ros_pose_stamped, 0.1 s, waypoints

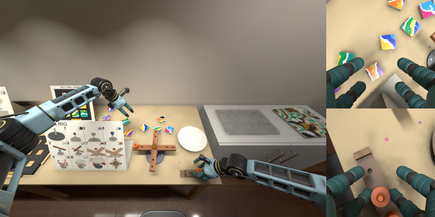R 341 -181 63, 22 47 -86, 90 -43 0, 41, tips 19 -29 131, 19 28 131, -19 18 134, -19 -19 134. L 611 221 233, 24 -24 -94, -71 -71 0, 42, tips 19 29 131, 19 -29 131, -19 -28 131, -19 28 131. Base. Head 0 43. Camera 137 0 698, 73 0 -68, 0 -100 0
right_pose: {position: {x: 0.3409, y: -0.1813, z: 0.0630}, orientation: {x: -0.814, y: -0.516, z: -0.228, w: 0.142}}
right_gripper: {position: 0.0407}
right_thumb: {thumb_x: 0.0186, thumb_y: -0.0286, thumb_z: 0.1313}
right_index: {index_x: 0.0186, index_y: 0.0283, index_z: 0.1310}
right_middle: {middle_x: -0.0186, middle_y: 0.0184, middle_z: 0.1338}
right_ring: {ring_x: -0.0186, ring_y: -0.0187, ring_z: 0.1338}
left_pose: {position: {x: 0.6115, y: 0.2205, z: 0.2330}, orientation: {x: 0.909, y: -0.378, z: 0.159, w: 0.065}}
left_gripper: {position: 0.0422}
left_thumb: {thumb_x: 0.0186, thumb_y: 0.0291, thumb_z: 0.1309}
left_index: {index_x: 0.0186, index_y: -0.0294, index_z: 0.1312}
left_middle: {middle_x: -0.0186, middle_y: -0.0285, middle_z: 0.1306}
left_ring: {ring_x: -0.0186, ring_y: 0.0284, ring_z: 0.1305}
base: {forward: 0.0000, left: 0.0000, turn_left: 0.000}
head: {pan: 0.001, tilt: 0.750}

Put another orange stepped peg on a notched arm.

right_pose: {position: {x: 0.3644, y: -0.1537, z: 0.1299}, orientation: {x: -0.810, y: -0.521, z: -0.229, w: 0.143}}
right_gripper: {position: 0.0411}
right_thumb: {thumb_x: 0.0186, thumb_y: -0.0291, thumb_z: 0.1312}
right_index: {index_x: 0.0186, index_y: 0.0288, index_z: 0.1309}
right_middle: {middle_x: -0.0186, middle_y: 0.0076, middle_z: 0.1304}
right_ring: {ring_x: -0.0186, ring_y: -0.0077, ring_z: 0.1307}
left_pose: {position: {x: 0.6112, y: 0.2213, z: 0.2331}, orientation: {x: 0.907, y: -0.385, z: 0.158, w: 0.067}}
left_thumb: {thumb_x: 0.0189, thumb_y: 0.0294, thumb_z: 0.1311}
left_index: {index_x: 0.0186, index_y: -0.0293, index_z: 0.1312}
left_middle: {middle_x: -0.0186, middle_y: -0.0288, middle_z: 0.1306}
left_ring: {ring_x: -0.0186, ring_y: 0.0287, ring_z: 0.1306}
base: {forward: -0.0005, left: -0.0002, turn_left: -0.001}
head: {pan: -0.010, tilt: 0.752}
